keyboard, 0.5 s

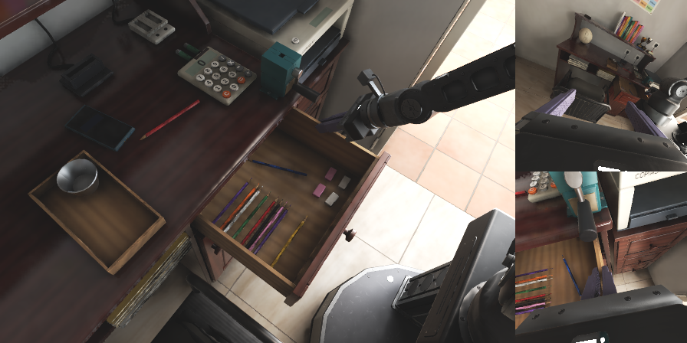R 200 681 499, -49 80 36, 59 0 81, 8. L 322 361 -448, -65 42 63, 60 -23 77, 110. Camera 792, 4 88 47, 100 -5 0

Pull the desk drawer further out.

R> d25 s18 x8
